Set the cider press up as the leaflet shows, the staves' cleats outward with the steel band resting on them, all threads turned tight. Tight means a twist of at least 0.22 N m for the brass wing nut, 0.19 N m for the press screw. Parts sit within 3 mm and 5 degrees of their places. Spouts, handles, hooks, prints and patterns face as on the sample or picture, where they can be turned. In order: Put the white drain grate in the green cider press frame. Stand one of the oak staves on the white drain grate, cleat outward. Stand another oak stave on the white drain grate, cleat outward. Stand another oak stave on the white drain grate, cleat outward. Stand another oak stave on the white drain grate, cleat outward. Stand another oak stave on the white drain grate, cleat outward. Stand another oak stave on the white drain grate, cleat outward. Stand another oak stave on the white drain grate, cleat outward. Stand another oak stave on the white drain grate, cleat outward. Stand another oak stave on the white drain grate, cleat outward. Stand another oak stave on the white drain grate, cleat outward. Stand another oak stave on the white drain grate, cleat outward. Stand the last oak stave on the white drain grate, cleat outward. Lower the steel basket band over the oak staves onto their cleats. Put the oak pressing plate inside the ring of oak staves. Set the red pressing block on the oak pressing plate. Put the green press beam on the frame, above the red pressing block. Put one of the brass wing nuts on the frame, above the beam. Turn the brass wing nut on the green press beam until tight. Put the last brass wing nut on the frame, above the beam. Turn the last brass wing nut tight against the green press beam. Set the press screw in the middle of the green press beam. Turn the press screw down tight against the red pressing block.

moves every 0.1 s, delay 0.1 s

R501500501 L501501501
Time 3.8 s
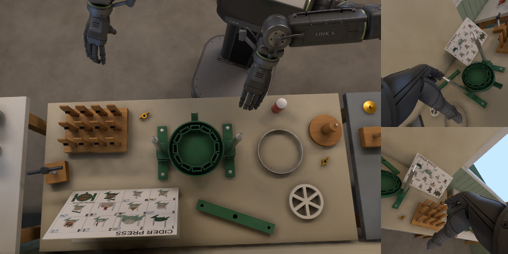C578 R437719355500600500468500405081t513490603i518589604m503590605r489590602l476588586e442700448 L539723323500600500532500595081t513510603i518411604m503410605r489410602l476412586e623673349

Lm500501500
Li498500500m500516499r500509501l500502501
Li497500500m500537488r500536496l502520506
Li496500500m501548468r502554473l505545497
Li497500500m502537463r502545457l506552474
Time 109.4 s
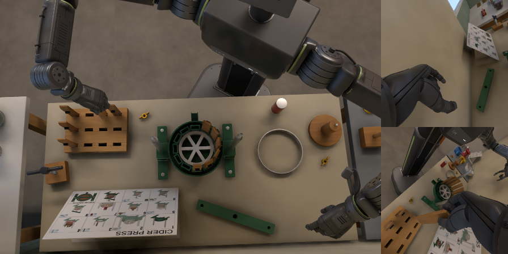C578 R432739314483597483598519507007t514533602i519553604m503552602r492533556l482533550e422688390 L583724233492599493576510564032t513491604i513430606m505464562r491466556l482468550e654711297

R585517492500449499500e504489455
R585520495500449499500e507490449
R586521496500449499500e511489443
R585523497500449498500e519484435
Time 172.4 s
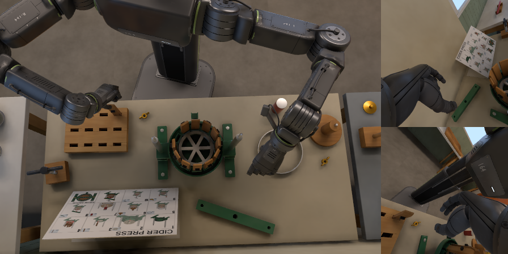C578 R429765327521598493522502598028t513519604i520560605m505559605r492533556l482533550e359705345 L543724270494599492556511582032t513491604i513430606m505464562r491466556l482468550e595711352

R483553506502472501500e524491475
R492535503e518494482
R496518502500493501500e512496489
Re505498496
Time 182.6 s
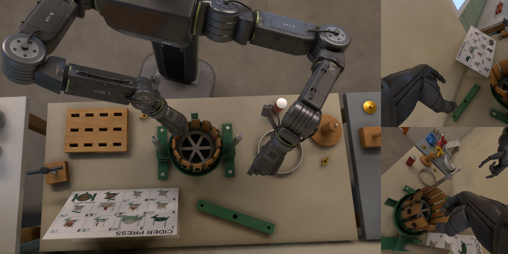C578 R485747302492598482594501465025t513521604i519559605m505558605r492533556l482533550e399674328 L544724270494599492556511582032t513491604i513430606m505464562r491466556l482468550e595711352

R500446502t500498500e493473517
R500461502e495482512
Re497490507
hold
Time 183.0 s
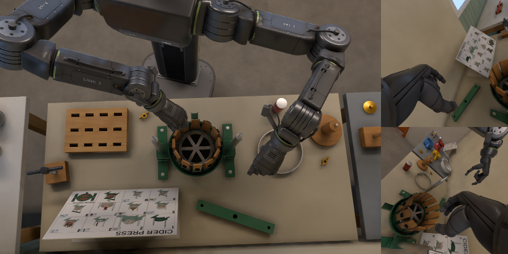C578 R486733302492598482594501465028t513519604i519559605m505559605r492533556l482533550e397668332 L544724270494599492556511582032t513491604i513430606m505464562r491466556l482468550e595711352

hold
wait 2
Lt500501500i500499499
Lt500509500i500489498m499497509r500500503
Lt499524497i502474493m498480528r499494522l500500512
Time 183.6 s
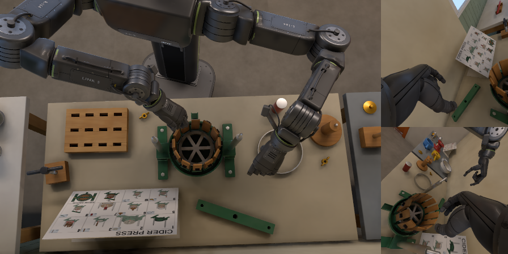C578 R486732302492598482594501465028t513519604i519559605m505559605r492533556l482533550e397667333 L544724270494599492556511582035t513493605i513428605m505463564r491466556l482468550e595711352

Lt499533490i504465488m498448534r496465540l498486532
Lt500531485i504472488m499436521r496436534l494451534
Li503483490m500443502r498430511l491431511
Lm500469492r501452493l493441490
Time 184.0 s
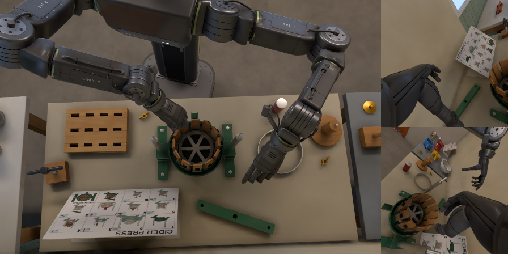C578 R486732302492598482594501465028t513519604i519559605m505559605r492533556l482533550e397667333 L544724270494599492556511582081t513528592i517393592m503402596r487411598l477426589e595711352

Lt500503496m500487494l498471485
Lr501493495l501491492
Rt500499501i501503500m500501500 Lr501497498l501496495
Rt500489502i501515500m500508501r500500503l500500501
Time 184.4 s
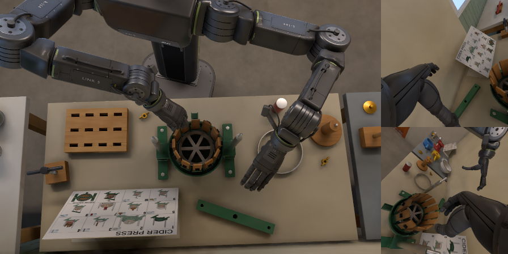C578 R486732302492598482594501465028t512519604i519559605m505559605r492533556l482533550e397667333 L544724270494599492556511582081t513531589i517390590m503389591r489390588l475397572e595711352

Rt499471498i500533495m500521499r499506522l500499510
Rt500458489i498541488m499537493r496535540l498514532
Rt499462485i497535485m499540487r496564534l494548535
Rt500475486i498522488r497566514l492571511
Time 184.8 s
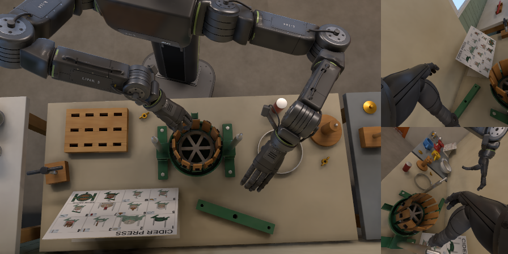C578 R486732302492598482594501465081t512480598i518600596m504593600r488561596l480544582e397667333 L544724270494599492556511582081t513531589i517390590m503389591r490389588l474395570e595711352

Rt501489491m499516491r501548493l493558492
Rm499508495r502522491l498528485
Rr502510494l500508492
Rl500505494 B500501502
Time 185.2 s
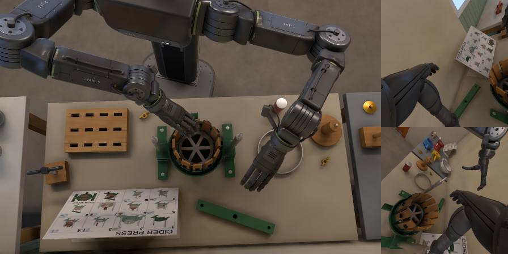C578 R486732302492598482594501465081t513469589i518610590m503610591r489609589l474602574e397667333 L544724270494599492556511582081t513531589i517390590m503389591r490389588l474395570e595711352

B502502509
B505504519
B508506531
R500501500 B510508541
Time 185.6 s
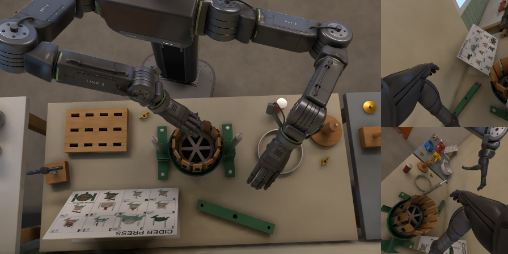C578 R492732301493598482596501470081t513469589i518610590m503611591r490611588l474605569e402667326 L551724272494599491551511585081t513531589i517390590m503389591r490389588l474395570e598711356

B512510551
B513512559
B515513566
B516514571
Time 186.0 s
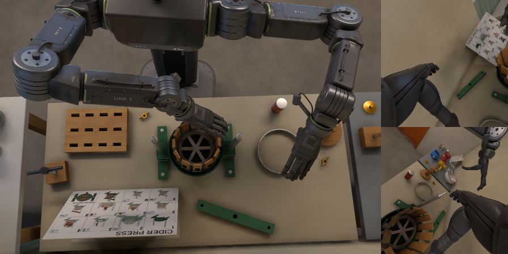C578 R512732299496598481599501487081t513469589i518610590m503611591r490611588l474606569e419667309 L576724280496599490536511593081t513531589i517390590m503389591r490389588l474395570e607711372

B517515575
B518516578
B518516579
B518516579
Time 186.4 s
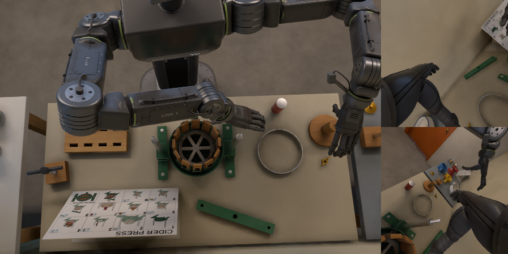C578 R539732302501598481599501511081t513469589i518610590m503611591r490611588l474606569e446667290 L606725298498599490513511599081t513531589i517390590m503389591r490389588l474395570e615711395

B517516576
B516515572
B515513567
B514512561
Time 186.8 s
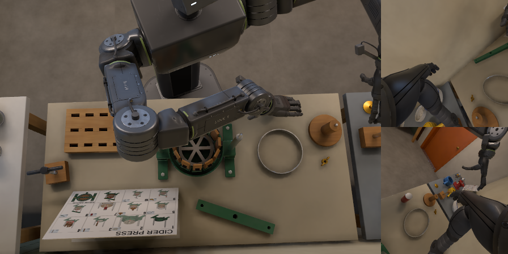C578 R564732310505598481595501532081t513469589i518610590m503611591r490611588l474606569e476667278 L630725322500599489491511599081t513531589i517390590m503389591r490389588l474395570e617711418

B513511553
B511509544
B508506534
B505504524
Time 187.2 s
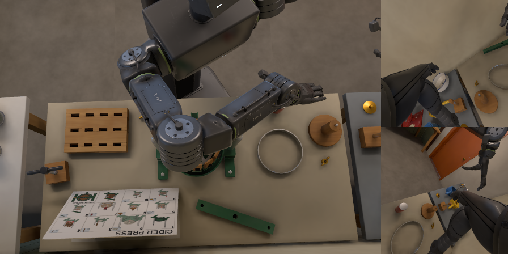C578 R578732318507598482589501545081t513469589i518610590m503611591r490611588l474606569e495667274 L642725339502599490478511597081t513531589i517390590m503389591r490389588l474395570e616711432

B503502513
hold
hold
hold
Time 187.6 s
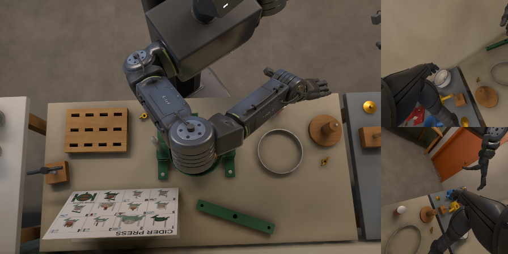C578 R580732320508598482588501547081t513469589i518610590m503611591r490611588l474606569e498667274 L643724342502599490475511596081t513531589i517390590m503389591r490389588l474395570e616711434

hold
hold
R499506496499507502500
R499512490499516505500
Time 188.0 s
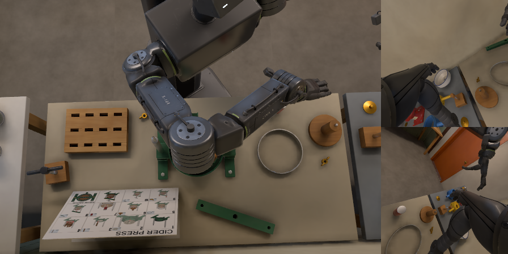C578 R580733319507598482589502546081t513469589i518610590m503611591r490611588l474606569e499667274 L643724342502599490475511596081t513531589i517390590m503389591r490389588l474395570e616711434

R499522482499529510500
R500529475499539514500e522493520 L498502500500499500500
R501536470501547517500e528498521 L496509495503494501500
R501539467502552518500e530512513 L493518489507487502500
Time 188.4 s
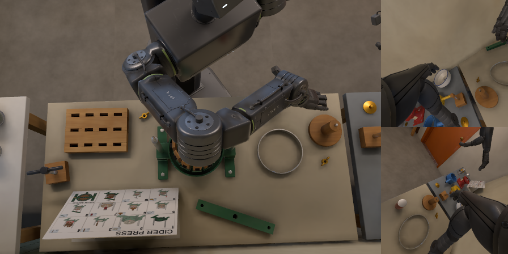C578 R580741312486598483598515510081t513469589i518610590m503611591r490611588l474606569e505666279 L643725341502600490474510596081t513531589i517390590m503389591r490389588l474395570e616711434

R500541465505554518500e529535497 L487531481512478504500
R499542464507555518500e524553485 L482543474516470507500
R498543465510555517500e519559482 L478552469518463510500
R497543467512554515500e514555485 L476556466518459513500
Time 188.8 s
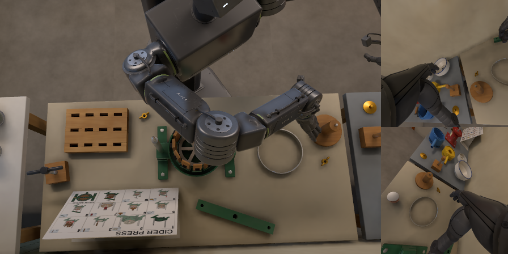C578 R580754302463593506582536455081t513469589i518610590m503611591r490611588l474606569e513679277 L638737334495600506447492584081t513531589i517390590m503389591r490389588l474395570e621705425

R496543468515554513500 L473557467517456516500
R496543469516554511500 L470556467516456518500e518478429
R494544469518553508500 L467554469514455519500e512482430
R493544469519553505500 L465552470512455521500
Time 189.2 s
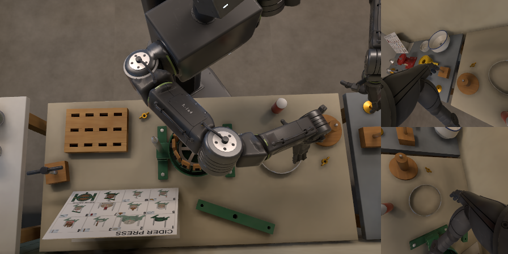C578 R580767293466582545538556426081t513469589i518610590m503611591r490611588l474606569e515694273 L629755324469594516419465547081t513531589i517390590m503389591r490389588l474395570e628698404

R493544471519553502500 L464551473509455522500
R492544472519553499500 L462550474505455523500
R492545476519552496500 L461551476502455524500
R492547481518552493500 L460552478499455525500
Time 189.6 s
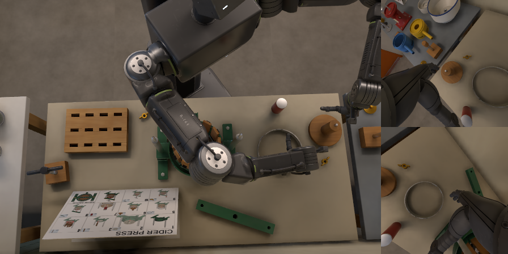C578 R579781285502569573493573432081t513469589i518610590m503611591r490611588l474606569e508708266 L616772314442581500419442501081t513531589i517390590m503389591r490389588l474395570e630701387

R492547486517551491500 L461552479496456524500
R492546492515547490500e463532486 L462552481493456524500
R493543496511535492500e475527493 L467551485490457522500
R495538499506522495500 L473549490489460519500
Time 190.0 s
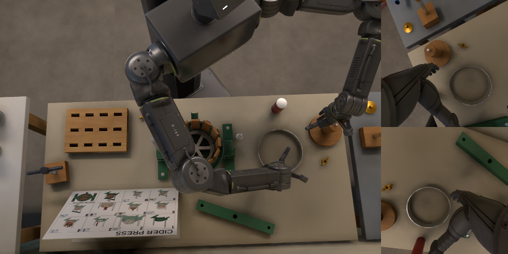C578 R578795281546553571470585456081t513469589i518610590m503611591r490611588l474606569e497720261 L604788306431562463445422471081t513531589i517390590m503389591r490389588l474395570e630711383

R497527500503511497500 L483545495491471513500
L491538499494482508500
L496525500
hold
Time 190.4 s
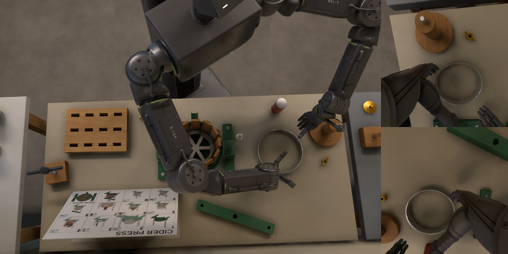C578 R578802280554550568469587461081t513469589i518610590m503611591r490611588l474606569e495724261 L600801304437551442463414465081t513531589i517390590m503389591r490389588l474395570e629718384

L499505500
hold
hold
hold
R500510500 L500510501
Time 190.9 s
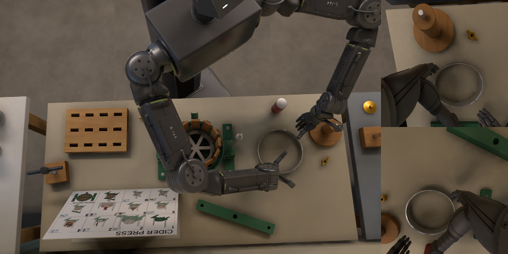C578 R578802280554550568469587461081t513469589i518610590m503611591r490611588l474606569e495724261 L600802304437550441464414465081t513531589i517390590m503389591r490389588l474395570e629719384

R500520500 L500520501
R500529501 L499528500
R501530501 L498530499
R502525504 L496524497
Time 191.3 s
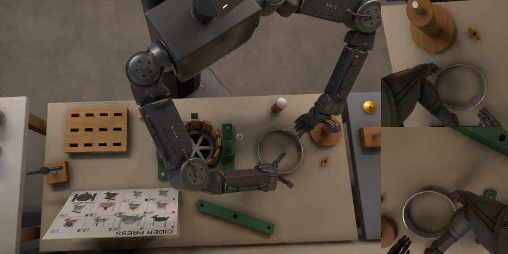C578 R579809280554550568469587461081t513469589i518610590m503611591r490611588l474606569e497729263 L600809303437550441464413465081t513531589i517390590m503389591r490389588l474395570e628723381

R504516506 L495516495
R506508508499500500500 L492509493
R507504509 L492504492
R508502509 L491502492
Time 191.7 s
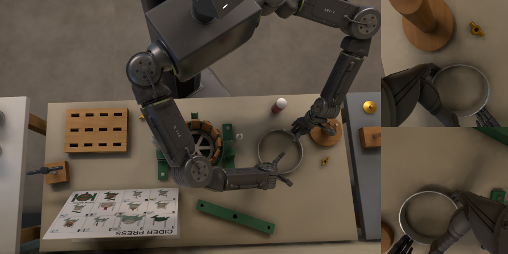C578 R580813283554550568469587461081t513469589i518610590m503611590r490611588l474606569e499732266 L598813301437550441464414465081t513531589i517390590m503389590r490389588l474395570e627726378

R507501509 L491501493
R506501507 L492500494
Ri500497502m501496503 Lm500503503
R503501505i500495503 Li501505503m501505504
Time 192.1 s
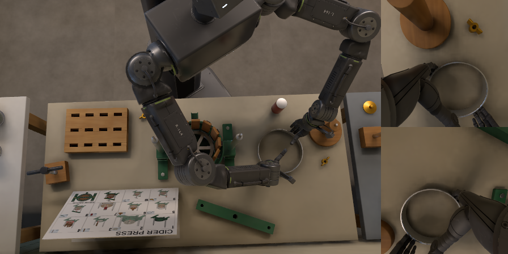C578 R582813284553552567467585459081t513469589i517614587m502615587r490611587l474606569e501732266 L597813300438552441463414464081t513531589i517386587m503385588r490388587l474395570e627726376

Ri500494504m502493505 Li501506504
L496501497i501507505m501508505
Ri500493505m502492506 Li500507506m501508506
R502494504i500493506m501491507 L496494497i500508506m501509506r500502501
R502482504i500492506m501490507 L495481497i500509506m501510506e503490503
